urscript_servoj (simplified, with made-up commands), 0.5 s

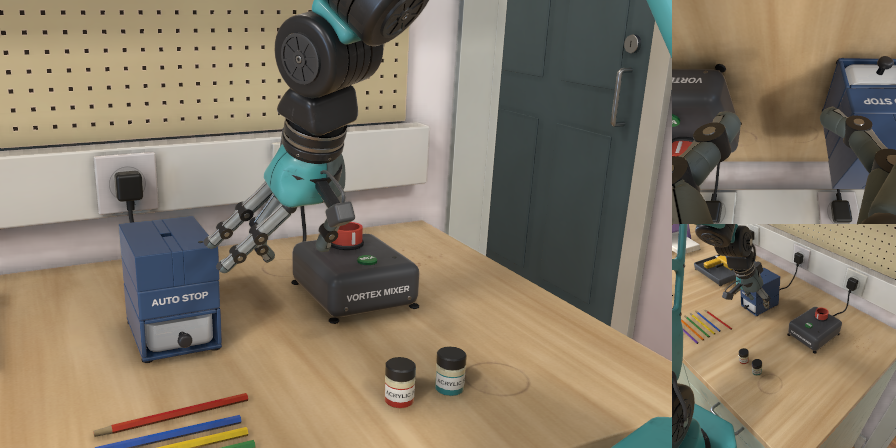R joints -16 22 119 11 20 -68, 486 76 138, 35 -9 -93, 20 98 -2, 49, tips 0 -35 122, 19 86 109, 0 29 123, -19 86 109. Camera -100 514 404, 72 -61 -31, -64 -77 1
servoj([-0.2802, 0.3877, 2.0791, 0.1935, 0.3460, -1.1856])
rq_move(136)
set_thumb([0.000, -0.035, 0.122])
set_index([0.019, 0.086, 0.109])
set_middle([0.000, 0.029, 0.123])
set_ring([-0.019, 0.086, 0.109])

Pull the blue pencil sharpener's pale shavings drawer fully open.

servoj([-0.5258, 0.5917, 1.9865, 0.3606, 0.1883, -0.9114])
rq_move(148)
set_thumb([0.000, -0.031, 0.122])
set_index([0.019, 0.086, 0.108])
set_ring([-0.019, 0.086, 0.108])
